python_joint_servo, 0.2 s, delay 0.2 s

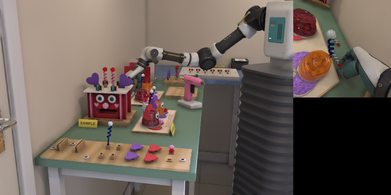R joints 28 39 72 44 -66 -15, 545 -510 14, 0 0 -100, 100 5 0, 6, tips 15 32 123, 16 61 124, 6 45 64, -10 42 57, -22 41 52. Torso joints 360. Base. Camera 1199 1022 434, -42 -87 -27, -90 43 0
arm.servo_j([0.483, 0.682, 1.261, 0.775, -1.146, -0.267])
arm.gripper.move(0.006)
arm.move_thumb(0.015, 0.032, 0.123)
arm.move_index(0.016, 0.061, 0.124)
arm.move_middle(0.006, 0.045, 0.064)
arm.move_ring(-0.010, 0.042, 0.057)
arm.move_little(-0.022, 0.041, 0.052)
torso.move(0.360)
base.move(0.000, 0.000, 0.000)

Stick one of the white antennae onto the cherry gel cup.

arm.servo_j([0.484, 0.682, 1.260, 0.775, -1.146, -0.268])
arm.gripper.move(0.002)
arm.move_thumb(0.015, 0.034, 0.124)
arm.move_index(0.015, 0.059, 0.126)
arm.move_middle(0.006, 0.044, 0.074)
arm.move_ring(-0.010, 0.040, 0.066)
arm.move_little(-0.021, 0.039, 0.060)
